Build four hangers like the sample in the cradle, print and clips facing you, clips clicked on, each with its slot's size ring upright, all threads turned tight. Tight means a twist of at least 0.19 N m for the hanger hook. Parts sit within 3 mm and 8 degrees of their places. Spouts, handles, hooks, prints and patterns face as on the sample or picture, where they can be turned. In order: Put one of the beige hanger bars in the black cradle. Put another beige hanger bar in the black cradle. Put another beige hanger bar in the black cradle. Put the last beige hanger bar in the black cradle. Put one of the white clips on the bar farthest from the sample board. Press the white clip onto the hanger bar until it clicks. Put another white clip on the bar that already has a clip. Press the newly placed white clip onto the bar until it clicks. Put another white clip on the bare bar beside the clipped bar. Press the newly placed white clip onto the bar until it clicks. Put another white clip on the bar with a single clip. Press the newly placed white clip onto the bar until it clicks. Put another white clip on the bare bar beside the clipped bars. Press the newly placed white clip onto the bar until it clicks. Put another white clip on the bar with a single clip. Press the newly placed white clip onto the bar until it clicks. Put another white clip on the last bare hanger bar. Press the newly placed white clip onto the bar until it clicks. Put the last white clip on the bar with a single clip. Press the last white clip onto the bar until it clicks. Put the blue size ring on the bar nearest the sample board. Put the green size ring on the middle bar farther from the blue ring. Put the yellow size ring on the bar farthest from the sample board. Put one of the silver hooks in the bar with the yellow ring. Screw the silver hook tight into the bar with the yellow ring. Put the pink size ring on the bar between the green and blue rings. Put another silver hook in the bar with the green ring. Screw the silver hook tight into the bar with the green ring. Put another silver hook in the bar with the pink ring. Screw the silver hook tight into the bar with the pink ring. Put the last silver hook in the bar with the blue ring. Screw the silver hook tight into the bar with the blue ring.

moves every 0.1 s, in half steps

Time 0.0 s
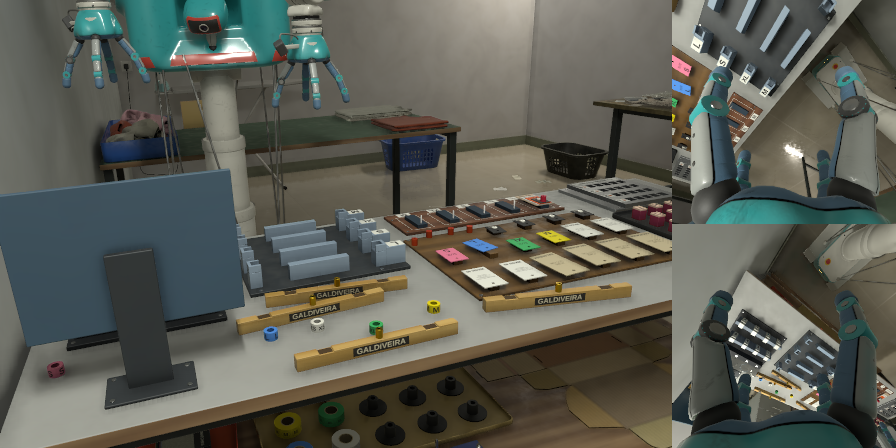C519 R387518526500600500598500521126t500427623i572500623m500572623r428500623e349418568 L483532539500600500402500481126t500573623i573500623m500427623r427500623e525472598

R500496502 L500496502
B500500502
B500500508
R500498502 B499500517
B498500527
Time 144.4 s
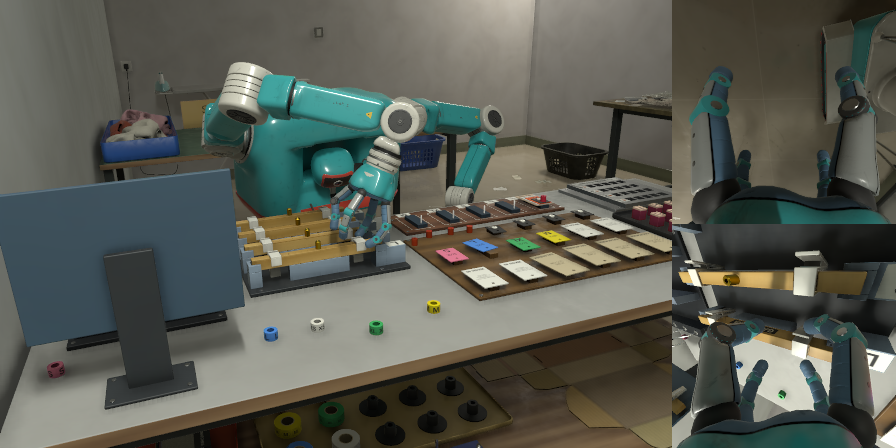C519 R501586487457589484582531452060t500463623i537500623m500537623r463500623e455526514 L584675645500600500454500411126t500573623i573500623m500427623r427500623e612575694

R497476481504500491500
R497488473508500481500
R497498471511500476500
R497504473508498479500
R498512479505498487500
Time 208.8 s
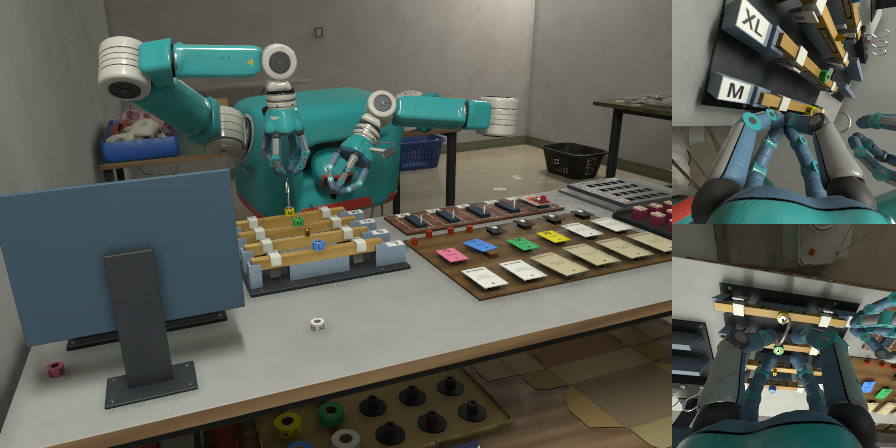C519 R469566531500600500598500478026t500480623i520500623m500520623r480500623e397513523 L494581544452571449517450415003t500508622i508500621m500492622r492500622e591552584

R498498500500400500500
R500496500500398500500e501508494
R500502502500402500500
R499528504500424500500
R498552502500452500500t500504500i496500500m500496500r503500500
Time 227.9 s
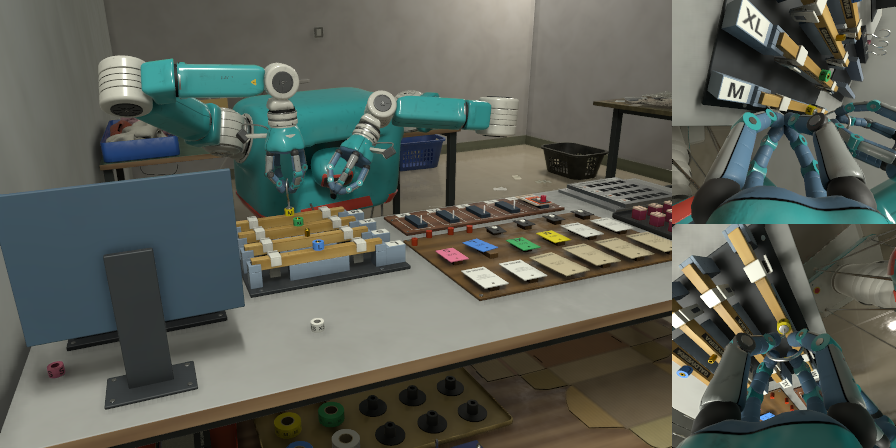C519 R469575531500600501581499558014t500486623i514500623m500514623r485500623e397520518 L494582544452571449517450415003t500508622i508500621m500492622r492500622e591552584

R500498502498536500500t500501500i499500500m500500501r502500500
R498498502500552500500t500498501i503500502m500503502e499488508
R500498502500564500500i506500502r497500502
R500498502500546500500i505500502
R500498502500518500500r498500501
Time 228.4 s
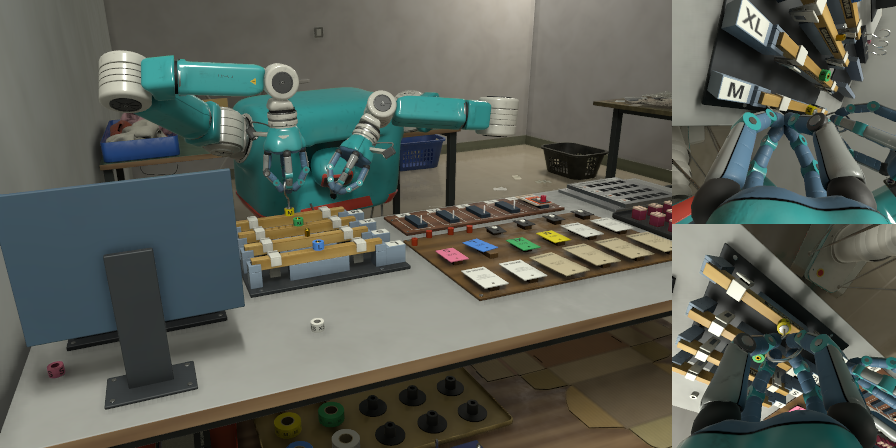C519 R469576531500600500598500519014t500487623i513500623m500513623r487500623e397518519 L494581544452571449517450415003t500508622i508500621m500492622r492500622e591552584

hold
hold
hold
hold
hold
R500498502500532500500
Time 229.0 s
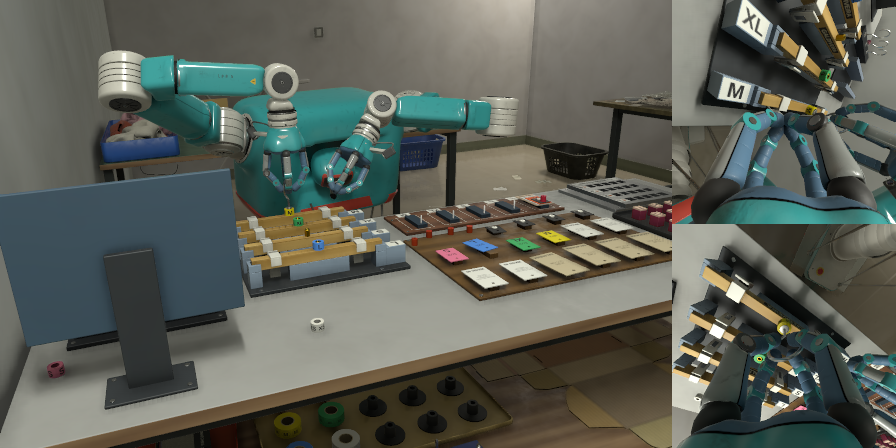C519 R469576531500600500599500517014t500486623i514500623m500514623r486500623e397518519 L494582544452571449517450415003t500508622i508500621m500492622r492500622e591552584

R500498502500560500500
R500498502500548500500
hold
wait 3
Ri501500500
Rr500500499
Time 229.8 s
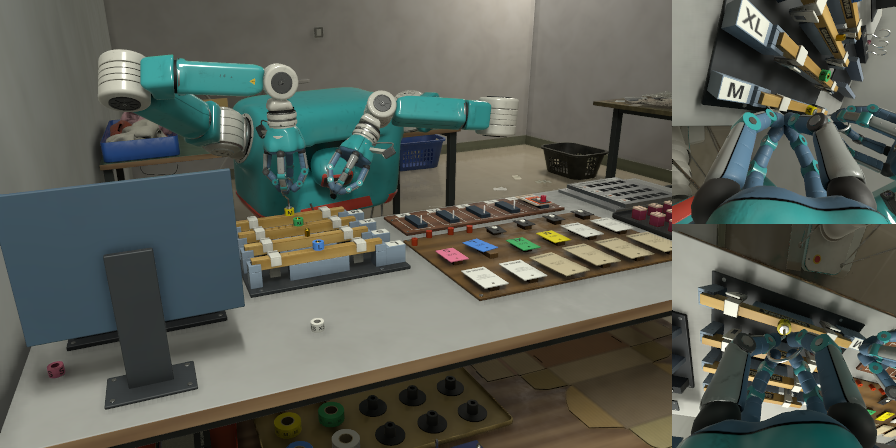C519 R469576531500600500599500487014t500486623i514500623m500514623r486500623e397518519 L494582544452571449517450415003t500508622i508500621m500492622r492500622e591552584

R502498500500502500500
R502496500500510500500
R500496502500512500500r501500500
R500498502i502500501
hold
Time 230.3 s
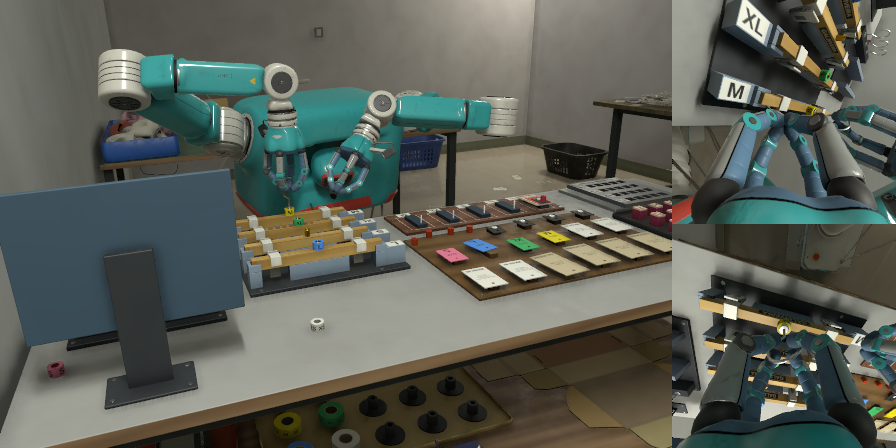C519 R469576531500600500598500482014t500486623i513500623m500514623r486500623e397518519 L494582544452571449517450415003t500508622i508500621m500492622r492500622e591552584

hold
Ri502500501
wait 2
Rr501500500
R500498502500506500500
R500498502500518500500
R502498502500520500500
R502498502500512500500i502500501
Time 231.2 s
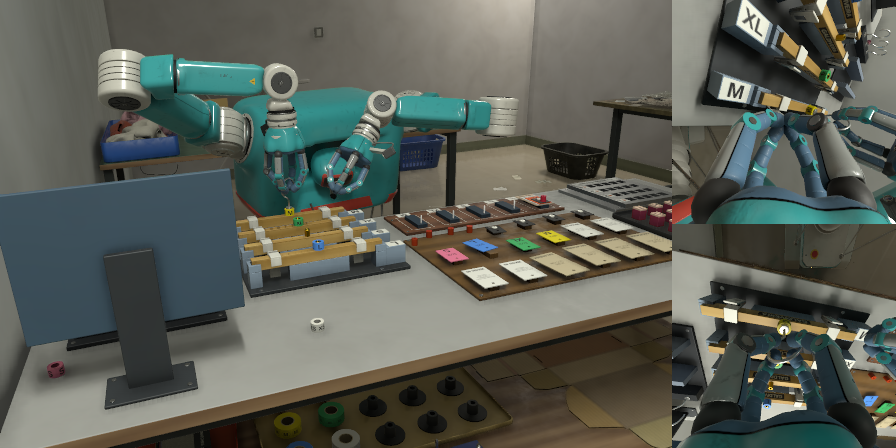C519 R469576531500600501596500473014t500486623i514500623m500514623r486500623e397518519 L494582544452571449517450415003t500508622i508500621m500492622r492500622e591552584

hold
Ri503500501
hold
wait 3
R502496502500508500500
R502496502500512500500
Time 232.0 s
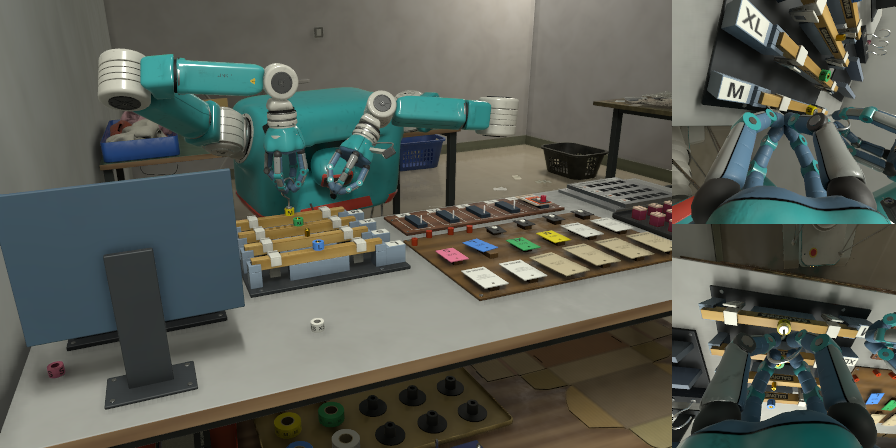C519 R469576531500600501595500468014t500486623i514500623m500514623r486500623e397518519 L494582544452571449517450415003t500508622i508500621m500492622r492500622e591552584

R500498502500510500500
hold
Rr502500499
hold
hold
Rr501500499
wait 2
R502498502500506500500e501492504
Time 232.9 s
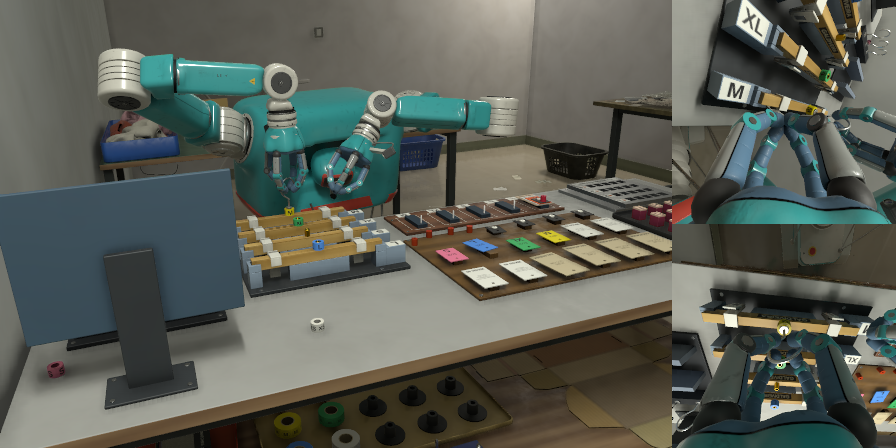C519 R469576531500600501594500466014t500486623i514500623m500514623r486500623e397518519 L494582544452571449517450415003t500508622i508500621m500492622r492500622e591552584

R502498500500512500500
R502496502498512500500r501500500
hold
R500498502500502500500
hold
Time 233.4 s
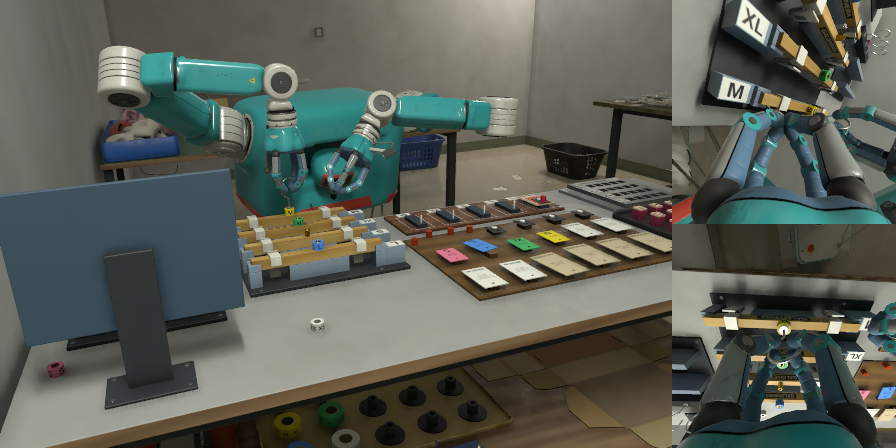C519 R469576531500600500592500460014t500486623i514500623m500514623r486500623e397516520 L494581544452571449517450415003t500508622i508500621m500492622r492500622e591552584

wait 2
Ri503500502
hold
R502498502500506500500
R502498502500514500500
R502498500500512500500
Ri503500501
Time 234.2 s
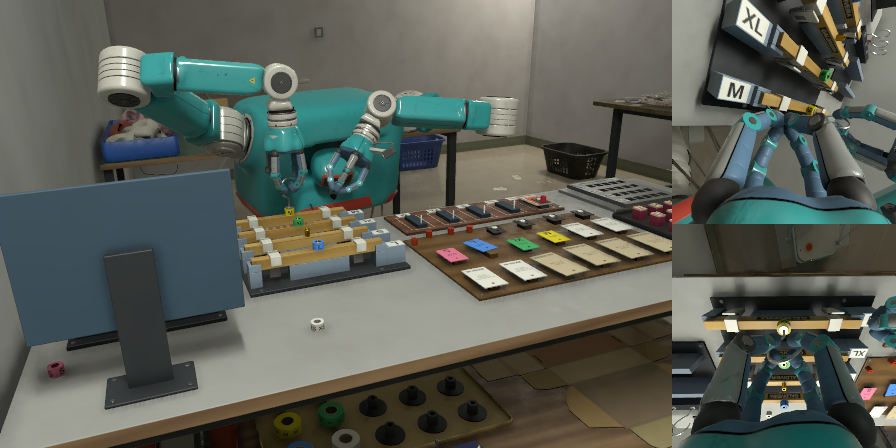C519 R469576531500600501589500455014t500486623i514500624m500514623r486500623e397516520 L494582544452571449517450415003t500508622i508500621m500492622r492500622e591552584

hold
Ri503500500
hold
R500498502r502500500
Ri503500501
hold
R502498502500506500500r502500499
R502498502500510500500
hold
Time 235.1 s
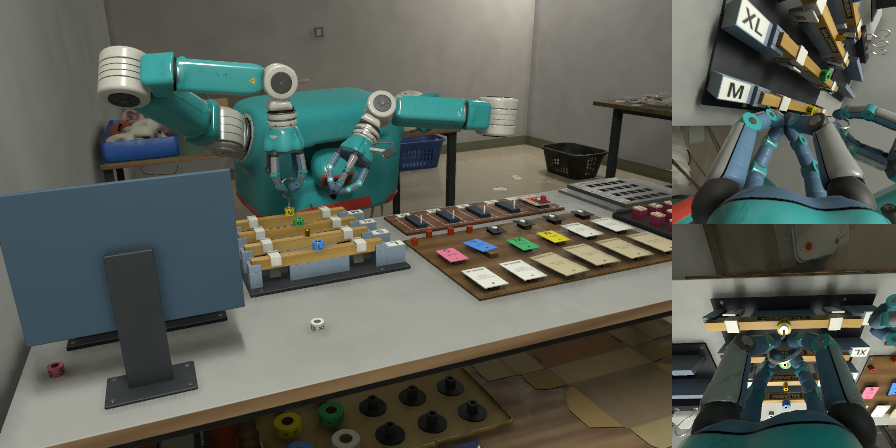C519 R469576531500600501589500453014t500486623i514500623m500514623r486500623e397516520 L494582544452571449517450415003t500508622i508500621m500492622r492500622e591552584

hold
hold
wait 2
R502498502500506500500
R502498502500510500500
Ri502500502
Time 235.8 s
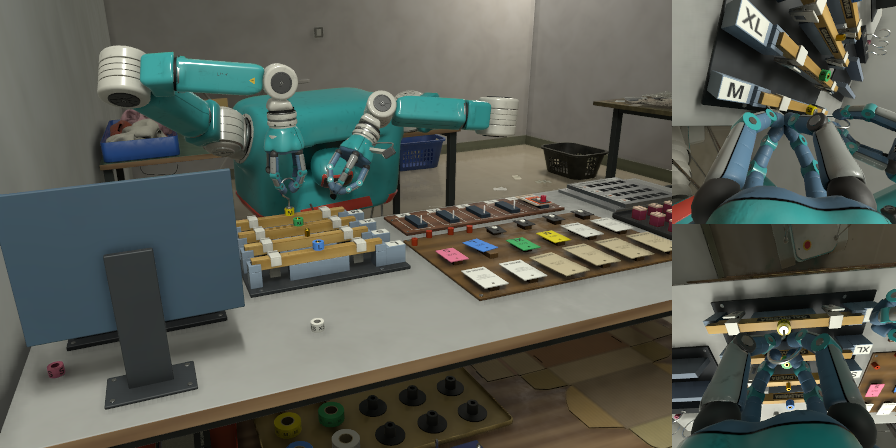C519 R469576531500600501586500449014t500486623i514500623m500514623r486500623e397516520 L494582544452571449517450415003t500508622i508500621m500492622r492500622e591552584

hold
Rr502500499
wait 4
R500498500500506500500i503500500
R500498500500510500500
hold
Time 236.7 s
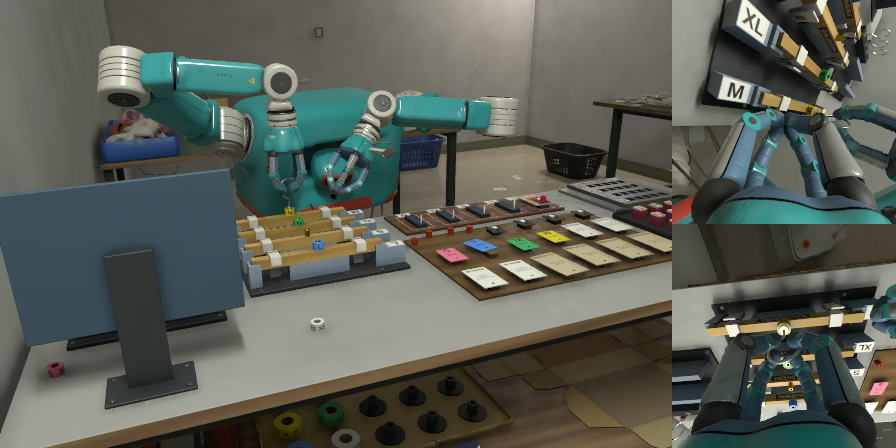C519 R469576531500600501584500446014t500486623i514500623m500514623r486500623e397516520 L494582544452571449517450415003t500508622i508500621m500492622r492500622e591552584

Rr502500499
hold
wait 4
R502498502500508500500
R502498502500510500500
R502496502500508500500
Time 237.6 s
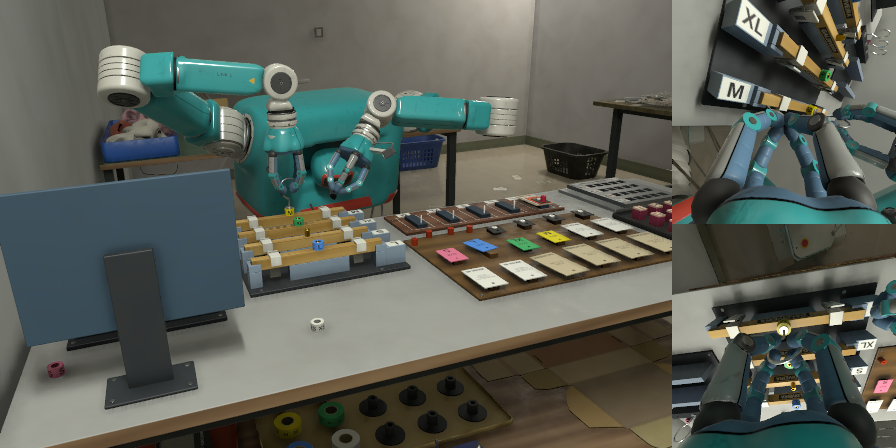C519 R469576531500600501583500444014t500486623i514500623m500514623r486500623e397516520 L494581544452571449517450415003t500508622i508500621m500492622r492500622e591552584

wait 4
Ri503500502
hold
R500498502500504500500
R500498502500508500500
R500498500500510500500
hold
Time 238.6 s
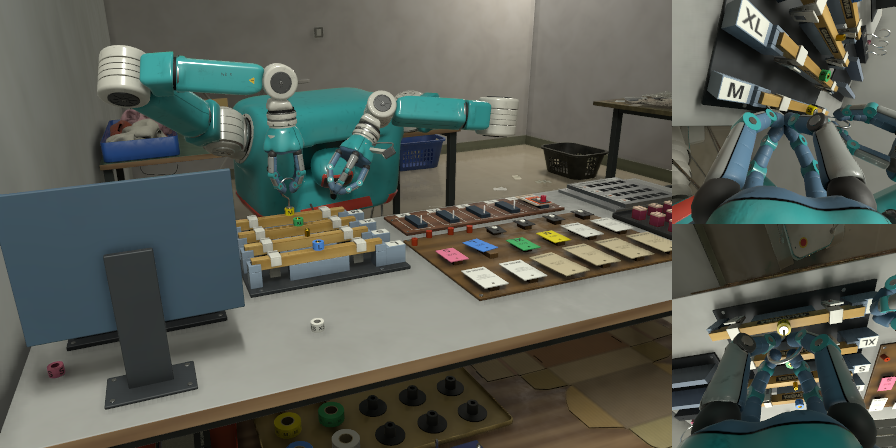C519 R469576531500600501580500440014t500486623i514500624m500514623r486500623e397516520 L494582544452571449517450415003t500508622i508500621m500492622r492500622e591552584

hold
R502498502r502500500
Ri502500500
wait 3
R500498502500508500500
R500498502500514500500r502500499
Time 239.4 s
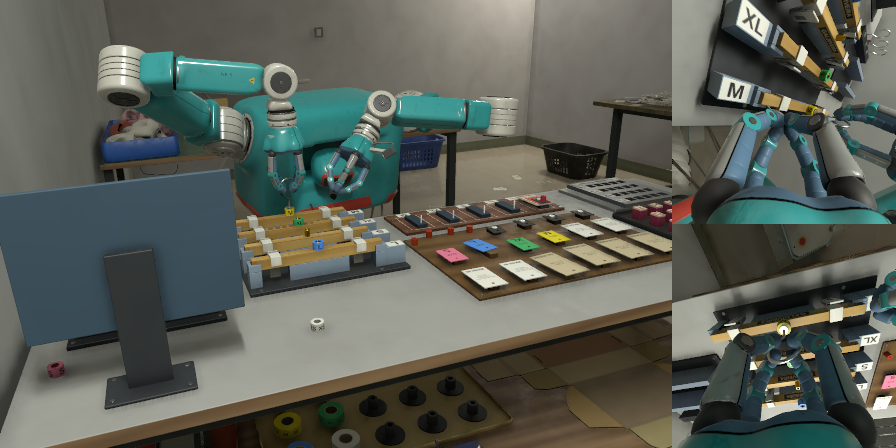C519 R469576531500600501578500437014t500486623i514500623m500514623r487500623e397516520 L494582544452571449517450415003t500508622i508500621m500492622r492500622e591552584

hold
hold
hold
R502498502500508502500
hold
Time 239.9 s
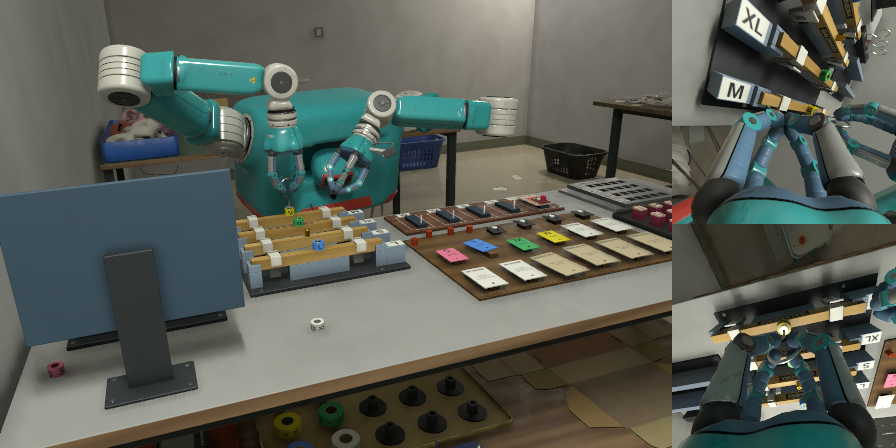C519 R469576531500600500577500437014t500486623i513500623m500514623r486500623e397516520 L494582544452571449517450415003t500508622i508500621m500492622r492500622e591552584

hold
hold
hold
Ri503500502
hold
hold
hold
hold
hold
Ri504500501
Rr503500498
hold
hold
Ri504500502
hold
Rr504500499
Ri505500502
hold
hold
hold
hold
Rr504500498
hold
Ri505500502
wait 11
Ri506500502
hold
hold
hold
Rr504500497
hold
R500498502500498500500
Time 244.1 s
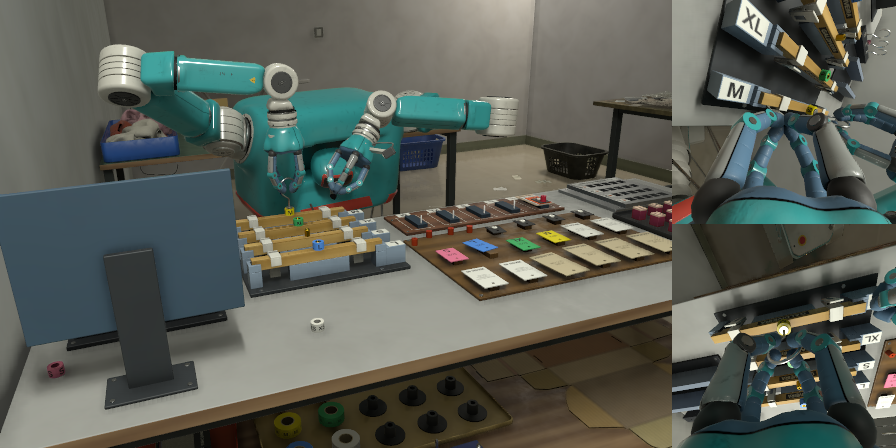C519 R469576531500600500578500437014t500486623i514500623m500514623r486500623e397516520 L494582544452571449517450415003t500508622i508500621m500492622r492500622e591552584

R500498500500474500500r504500498
R502498500500446500500
R502498502500420500500e503504496
R500498502500404500500i502500501r499500501
R498498502498398500500i497500499r497500502
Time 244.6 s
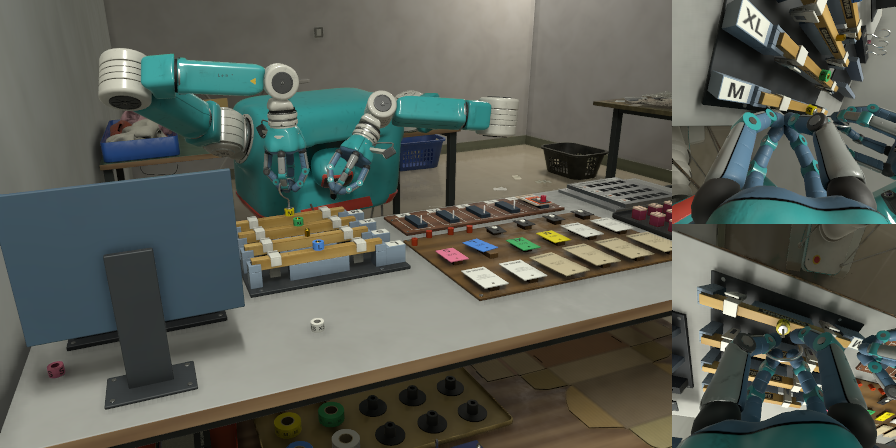C519 R469576531500600501600500497014t500486623i519500625m500514623r489500622e397518519 L494582544452571449517450415003t500508622i508500621m500492622r492500622e591552584

R498498502498398500500i496500498
R500498502500398500500i496500498
R500496502500402500500e501508494
R500496500500418500500
R500498502500452500500t500494500i505500500m500506500r493500500
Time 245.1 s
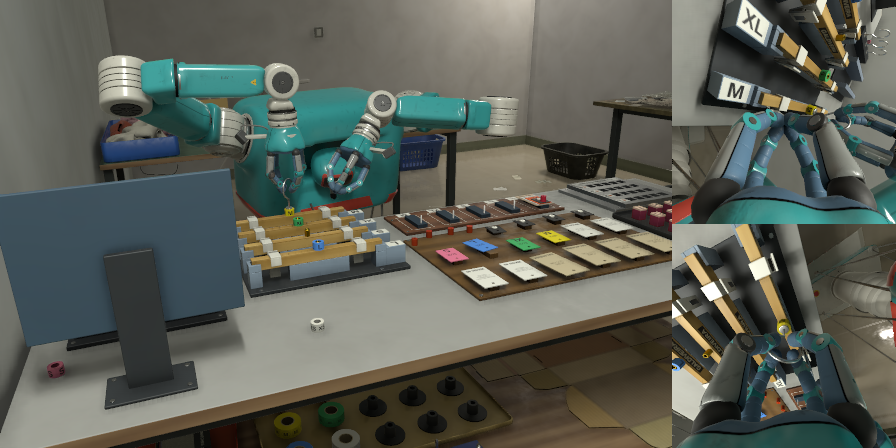C519 R469576531500600501570500571015t500486623i514500623m500514623r487500623e397521518 L494581544452571449517450415003t500508622i508500621m500492622r492500622e591552584

R500498502500504500500t500493500m500507500
R500496502500540500500t500493500m500508500
R500492502500544500500t500495500
R498492500t500499500m500501500
R498492500500486500500t500502500m500499500
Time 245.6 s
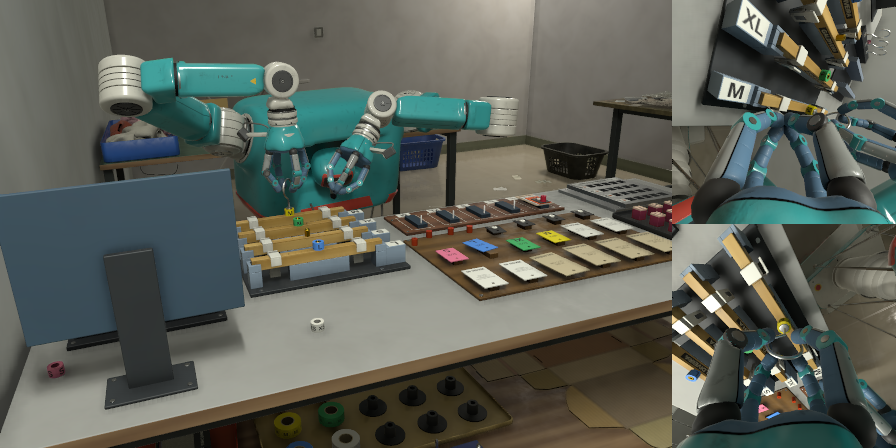C519 R469575531500600501584500554030t500478623i519500623m500521623r480500623e397520518 L494582544452571449517450415003t500508622i508500621m500492622r492500622e591552584

R500492502500454500500e500496502
R500494502500430500500
R500496502498426500500
R500498502500434500500
R500498500502452498500t500493499i507500500m500507500r493500500
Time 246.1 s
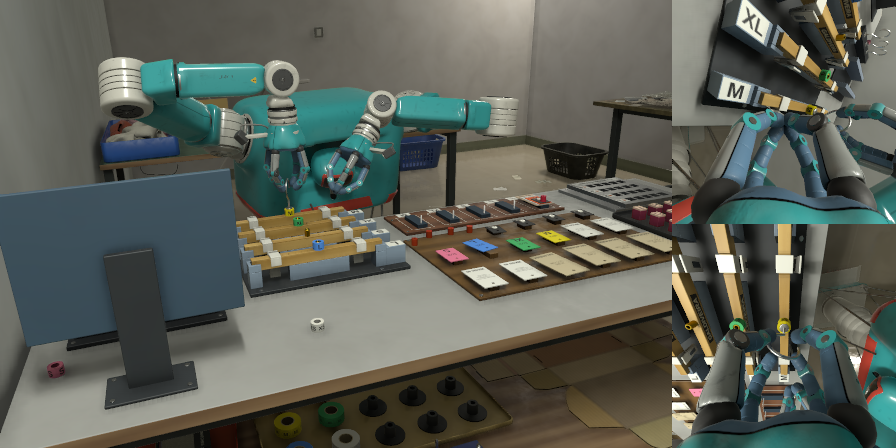C519 R469574531500600501539499592028t500479623i520500623m500521623r480500623e398521517 L494581544452571449517450415003t500508622i508500621m500492622r492500622e591552584

R499500494511476494500t500483499i515500500m500517500r485500500
R498504489518494493500t500482499m500515500 L494498497
R496506487520500492500t500491500m500509500 L483502483
R498506487522500492500t500500501m500502500 L471506472
R499506486522500492500 L467510467
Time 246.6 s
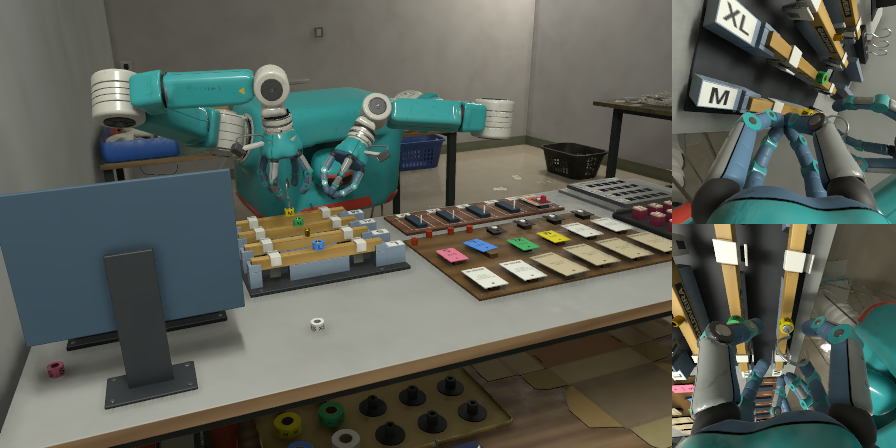C519 R469576528506598518533481593058t500464623i534500623m500535623r465500623e393526517 L490583540452571449516450415003t500508622i508500621m500492622r492500622e588553582

R499506486522500492500t500502500 L473514472
R498506487520500492500 L484514487500502500500
R498504491515500495500 L494508497
R498500498509500498500
hold
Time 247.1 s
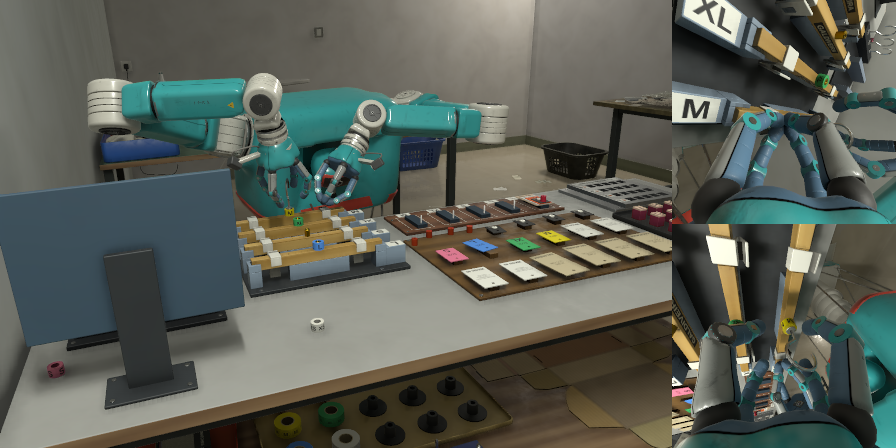C519 R469577525511594531531467589056t500465623i534500623m500535623r465500623e391530517 L487585537451571449516450415003t500508622i508500621m500492622r492500622e584555580

L500498502
hold
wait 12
R491498506 L498508502
R480498510 L498518502
R468496506 L497524504500498500500
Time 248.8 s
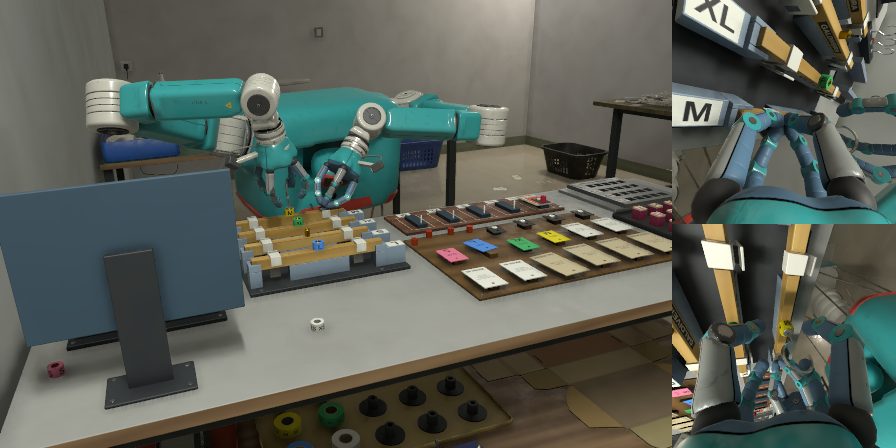C519 R467578526511594531532467589056t500465623i534500623m500535623r465500623e389530518 L487588537451571449516450415002t500508622i508500621m500492622r492500622e584557580

R464496497 L500522502
R464498483 L500522502
R473498469 L500522500502500498500
R489498461
R503498460m500495499e512498492
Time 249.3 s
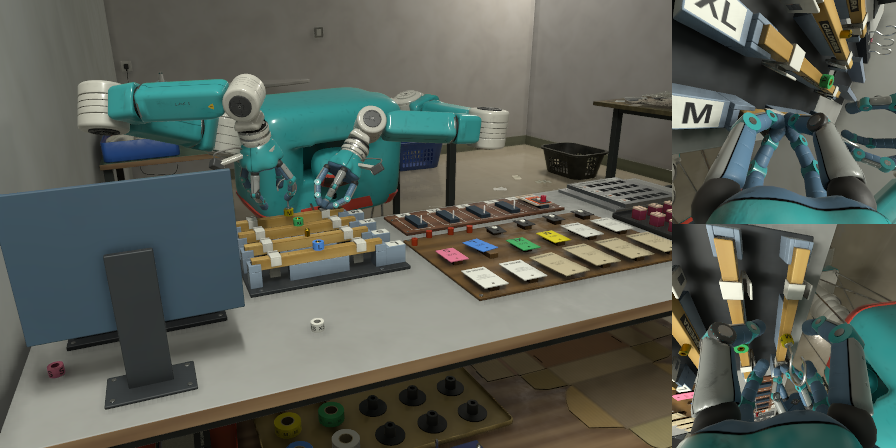C519 R461577521511594531532467589063t500465623i534500623m500541624r465500623e384531521 L487588537451569448517449416000t500508622i506500620m500494620r492500622e584558580

R521496465m500492498
R533496476m500490498
R540496493m500490498
R541496512
R529498528m500498500
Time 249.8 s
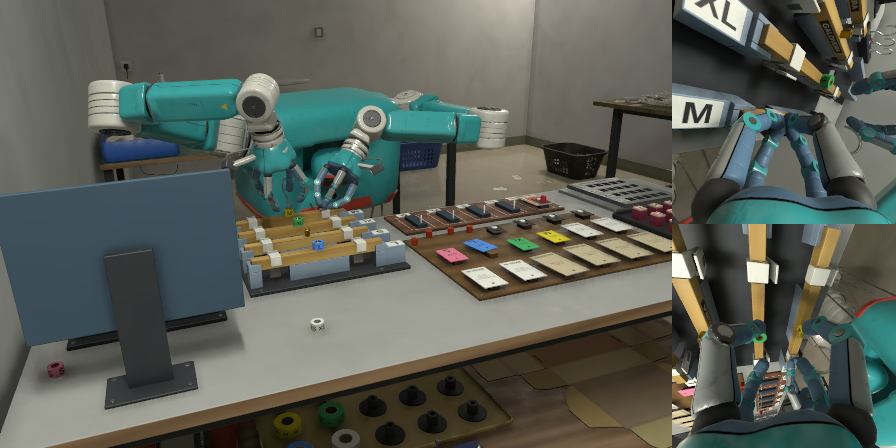C519 R469577518511594531531467589051t500465623i534500623m500529621r465500623e392530516 L487588537451570448517449416000t500508622i506500620m500494620r492500622e584558580

R515498537m500502501
R497498540m500504501
R481500537m500506502 Li500500501
R467500524m500506502
R460498509m500506502 Lr503500498
